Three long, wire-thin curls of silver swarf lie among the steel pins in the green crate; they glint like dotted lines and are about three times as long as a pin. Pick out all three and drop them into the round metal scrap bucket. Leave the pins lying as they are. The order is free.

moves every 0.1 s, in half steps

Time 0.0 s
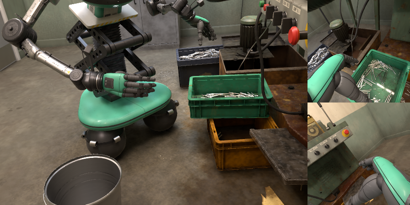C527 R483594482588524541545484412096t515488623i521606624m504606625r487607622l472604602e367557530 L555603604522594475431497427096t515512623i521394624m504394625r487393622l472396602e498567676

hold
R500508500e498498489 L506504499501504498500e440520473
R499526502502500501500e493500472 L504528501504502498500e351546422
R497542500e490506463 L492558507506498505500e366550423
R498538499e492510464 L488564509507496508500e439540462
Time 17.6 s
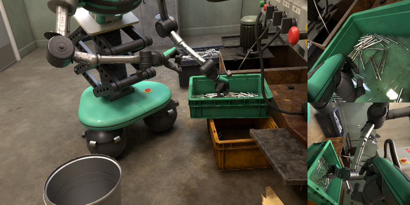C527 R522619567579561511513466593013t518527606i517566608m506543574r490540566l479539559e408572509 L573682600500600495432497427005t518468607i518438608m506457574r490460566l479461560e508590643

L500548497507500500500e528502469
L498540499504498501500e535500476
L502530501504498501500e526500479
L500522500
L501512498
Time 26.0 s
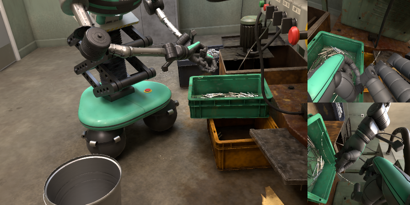C527 R552618576584555498520473594013t518527606i517566608m506543574r490540566l479539559e440570512 L553638583499564423404478484000t517461606i519449607m507455565r490458557l478459552e494567683

hold
L500500500
R500500500
R507502500
R517506500
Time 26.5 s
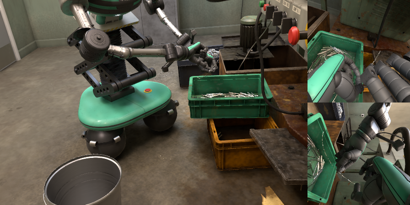C527 R553618575584554498520473594013t518527606i517566608m506543574r490540566l479539559e439571514 L553638582498563423404478484000t517461606i519449607m507455565r490458557l478459552e495567683

R522512501499498502500
R524516501
R526516499
R523514500
R518510499
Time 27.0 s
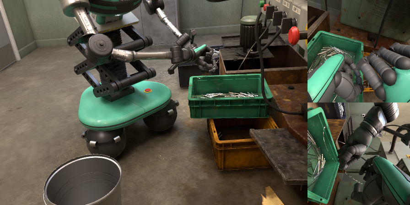C527 R559622575583555498520473594013t518527606i517566608m506543574r490540566l479539559e441578523 L553638583498563423404478484000t517461606i519449607m507455565r490458557l478459552e495567683

R514510501
R512506501
R507506500
hold
hold
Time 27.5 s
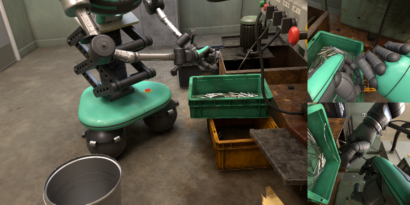C527 R562624575583555498520473594013t518527606i517566608m506543574r490540566l479539559e442579527 L553638583498563423404478484000t517461606i519449607m507455565r490458557l478459552e495567683

hold
Rt500504500i501496500
Rt500505500i501495500
Ri501495500
Ri500495500
Rt500502500i500495500
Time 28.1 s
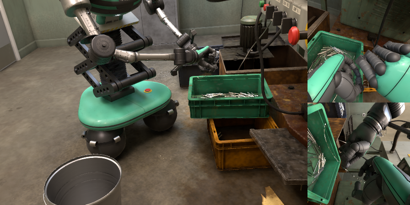C527 R562624575583555498520474594005t518532606i518560608m506543574r490540566l479539559e442579527 L553638583498563423404478484000t517461606i519449607m507455565r490458557l478459552e495567683

Rt500502500i500495500
Rt500503500i501495500
Rt500503500i501495500
Rt500503500i501495500
Rt500503500
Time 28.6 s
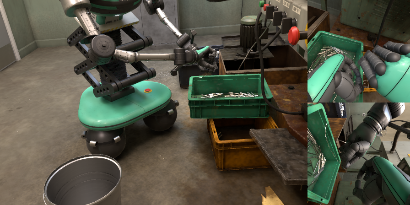C527 R562624575583555498520474594000t518536607i519553608m506543574r490540566l479539559e442579527 L553638583498563423404478484000t517461606i519449607m507455565r490458557l478459552e495567683

Rt500503500
Rt500504500
Rt500504500
Rt500500499i500498499
Rt500502498i500495497m500500498r500500499l500500499
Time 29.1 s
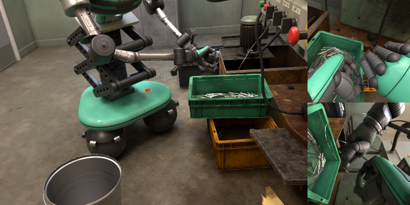C527 R562624575583555498520474594000t518539607i519552609m506543574r490540566l479539559e442579527 L553638583498563423404478484000t517461606i519448607m507455565r490458557l478459552e495567683

Rt501503497m500500497r500500497l500500497
Ri501495497m500500497
Rt500504498m500500497r500500497l501500497
Rm500500497r500500497
Ri501496497m500500497l501501498
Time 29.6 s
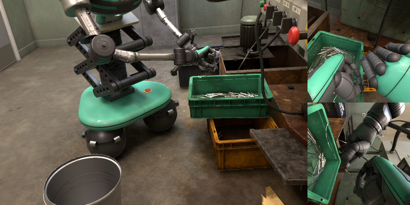C527 R562624575583555498520474594000t518539606i519551608m507544570r490540562l479539556e442579527 L553638583498563423404478484000t517461606i519448607m507455565r490458557l478459552e495567683

Rm500500497r500500497l500500498
Lt500498500
Rm500500497r500501498l500501498 Lt500499500i500501500
Lt500501500i500499500
Lt500502500i500498500
Rm500501499r500501499 Lt500507500i499491500m500502503r500502503l500501502
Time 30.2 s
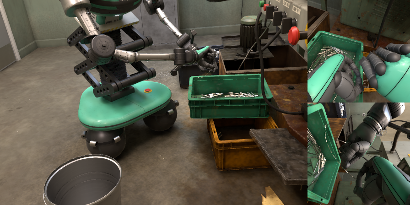C527 R562624575583555498520474594000t517539606i519551608m507544565r490541558l479541552e442579527 L553638583498563423404478484000t517462606i519447607m507455565r490458557l478459552e495567683

Lt500507501i498490500m500501505r500502504l501503503
Lt500504500i499493500m500501506r500502504l501502504
Lm500500506r500502503l501502503
Lm500500502r500500502l500500502
Lm500500502r500500502l500500502
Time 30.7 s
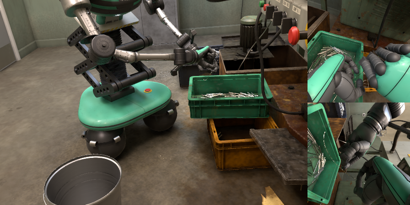C527 R562624575583555498520474594000t517539606i519551608m507545564r490542558l479541552e442579527 L553638583498563423404478484006t517468606i518438607m507457572r490460563l479461557e495567683

Lm499499502r500500502
Lr500500502l500500502
L500498503
L501492508r500499501
L501484518
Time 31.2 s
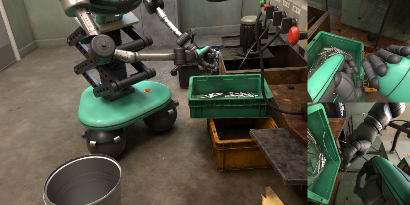C527 R562624575583555498520474594000t517539606i519551608m507545564r490542558l479541552e442579527 L553637584498563423404478484006t517468606i518438607m506456574r490460566l478461559e495566684

L506478529
L511476536
L514476535
L513482527
L508490513
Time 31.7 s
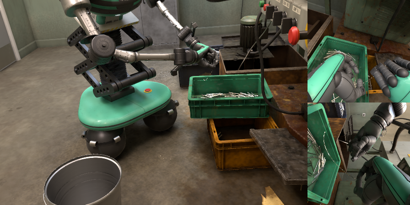C527 R562624575583555498520474594000t517539606i519551608m507545564r490542558l479541552e442579527 L556631592498563423404478485006t517468606i518438607m506456574r490460566l478461559e496558690

hold
hold
R492488491496498499500
R484476481492494497500
R474462471486492495500
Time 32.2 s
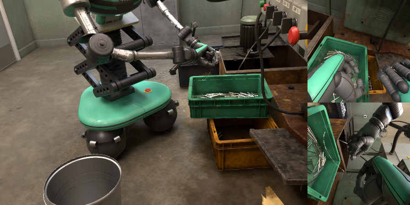C527 R559621573584554498517477596000t517539606i519551608m507545564r490542558l479541552e441577523 L556631592498563423404478484006t517468606i518438607m506456574r490460566l478461559e496558690

R466454462483490492500
R457444451480488493500e464458431
R449444445480486493500e455456434
R443452435482492494500e441460441 L502506501506496502500
R439468427488498496500e429470455 L505516504512492504500
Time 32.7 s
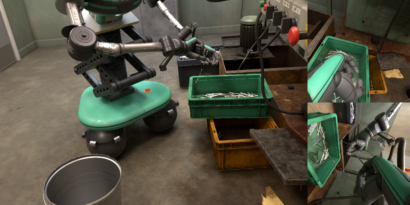C527 R547608558588548496508493599000t517539606i519551608m507545564r490542558l479541552e431566505 L556633592499565424404477482006t517468606i518438607m506456574r490460566l478461559e496558690

R438482422494504498500e418480469 L508524503519488504500
R438492419496508499500e414488481 L508530503524486505500
R436498418497510500500e413492490 L508532503527484507500e524528481
R436500418498512499500e414490498 L509534504527484507500e523532475
R436500418498512499500 L509536504527484507500e518538469
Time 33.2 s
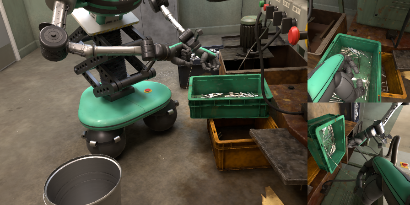C527 R530606536588547487516496599000t517539606i519551608m507545564r490542558l479541552e408562500 L559642594504580440409478464006t517468606i518438607m506456574r490460566l478461559e501564686

R436500418498512499500 L508536503528482506500e513542462
R436502418500512500500 L508536503530482507500e511544458
R436500418498512499500 L510534503528484509500
R438502419497512500500 L510536503528484509500
R438500419497512500500 L510536503527484507500
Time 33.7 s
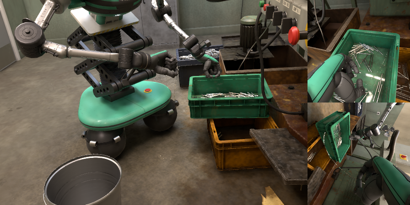C527 R513606513586546477527498596000t517539606i519551608m507545564r490542558l479541552e389558503 L561652596505593464418483446006t517468606i518438607m506456574r490460566l478461559e504576674

R436500418498512499500 L510536503527484507500
R435500419498512499500 L510538503527482507500
R432502424500514500500 L510540500528482506500
R426502432500516500500 L510546500528484506500
R418504439498518499500 L506558495522488507500e519528434
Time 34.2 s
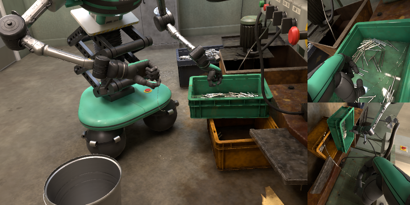C527 R494606493582546467539498592000t517539606i519551608m507545564r490542558l479541552e374551507 L564664597503599488428494431006t517468606i518438607m506456574r490460566l478461559e506585658

R412506447498520499500 L503570490516490505500e519522434
R410506453499520502500 L501574488512492504500
R409506455499520502500 L500568487509496502500
R409506455500522500500t501503499i501495497r500501499 L498560489506498502500
R409506455500522500500 L498552489504498501500
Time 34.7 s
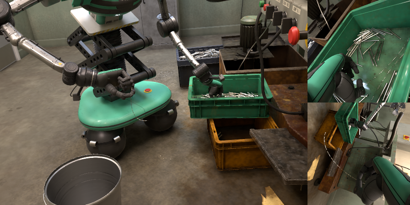C527 R470608479574546452555498583000t517538606i520551608m507545564r490542557l479541552e362537512 L564682594500600497432498427006t517468606i518438607m506456574r490460566l478461559e510590642

R409506455498522499500 L499544492504496501500
R409508455498522499500 L498538493e518502469
R410508453500522500500e523416465 L499528494e523500480
R410506450497522500500 L501520498502500501500e518500486
R408504449497522500500 L500510500e508500489
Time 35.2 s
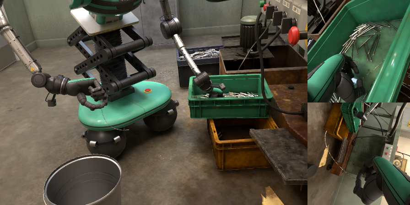C527 R445610466564546438570498571000t518538606i520550608m507545564r490542557l479541552e364516506 L563691593499600500433499426006t517468606i518438607m506456574r490460566l478461559e514591634

R407506451500522500500 L500502500e504500495
R406506452500522500500
R407508454500522500500
R412514454500522500500
R417526458499520502500
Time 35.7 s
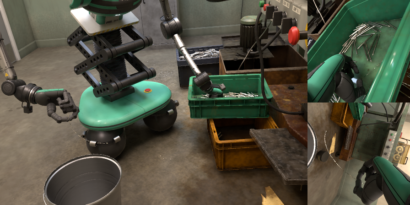C527 R421613453551546427582498557000t518538606i520550608m507545564r490542557l479541552e364513506 L563691593499600500433499426006t517468606i518438607m506456574r490460566l478461559e514591634

R432552464497514500500
R450578470498508499500
R464590478
R473588483
R482576487
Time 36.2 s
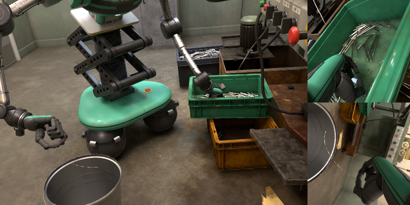C527 R409633446548545425585498553000t518538606i520550608m507545564r490542557l479541552e359540516 L563691593499600500433499426006t517468606i518438607m506456574r490460566l478461559e514591634

R487566490500502503500
R490550493
R494536495
R497518498
R498506499
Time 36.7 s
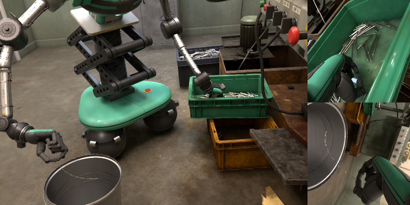C527 R408643444547546424585499552000t518538606i520550608m507545564r490542557l479541552e365554519 L563691593499600500433499426006t517468606i518438607m506456574r490460566l478461559e514591634

hold
hold
Rt501503499i501497497 L498506499
Rt500501500i500499499 L500514497
Rt500499500i500501500 L501516498
Rt500498500 L503516500
